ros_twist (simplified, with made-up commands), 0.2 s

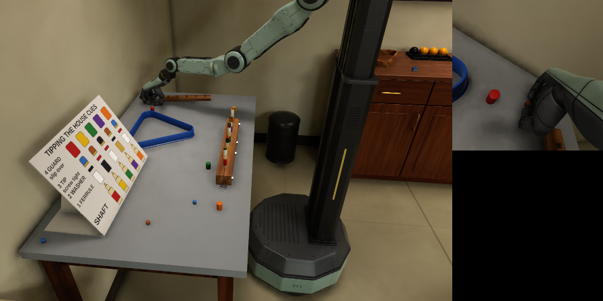R 801 -205 -2, 3 -1 -100, 99 -16 4, 11, tips 22 35 129, 23 78 130, 8 52 89, -13 48 79. Base. Camera 250 1323 767, 9 -83 -55, -99 -11 1

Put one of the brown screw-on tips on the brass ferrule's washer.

twist: {linear: {x: 0.000, y: 0.000, z: 0.000}, angular: {x: 0.00, y: 0.00, z: 0.00}}
gripper: {position: 0.005}
thumb: {thumb_x: 0.000, thumb_y: 0.010, thumb_z: 0.000}
index: {index_x: 0.000, index_y: -0.017, index_z: 0.000}
middle: {middle_x: 0.000, middle_y: 0.000, middle_z: 0.000}
ring: {ring_x: 0.000, ring_y: 0.000, ring_z: 0.000}
cmd_vel: {linear: {x: 0.000, y: 0.000}, angular: {z: 0.00}}
